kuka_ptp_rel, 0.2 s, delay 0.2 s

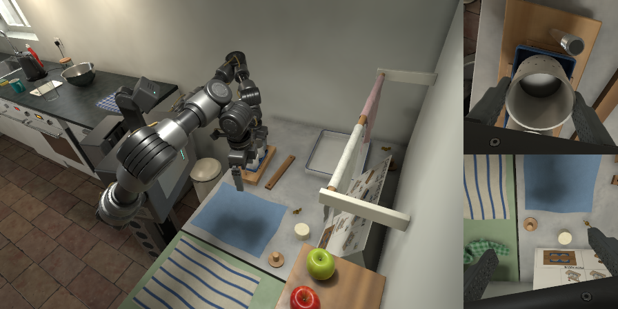R joints 141 8 -104 92 -84 50 170, 451 -75 396, 0 0 -100, 0 100 0, 110. L joints 122 63 -127 137 -75 4 58, 360 392 99, 0 0 -100, 98 -19 0, 71. Torso joints 671. Base. Camera 674 -654 1026, -30 69 -66, 95 28 -14

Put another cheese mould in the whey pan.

R: PTP_REL {A1 -0.01, A2 -0.14, A3 -0.11, A4 -0.21, A5 -0.02, A6 0.05, A7 -0.15}
L: PTP_REL {A1 -0.33, A2 0.00, A3 -0.06, A4 -0.17, A5 0.16, A6 -0.26, A7 -0.16}
L: GRIP(68.4)
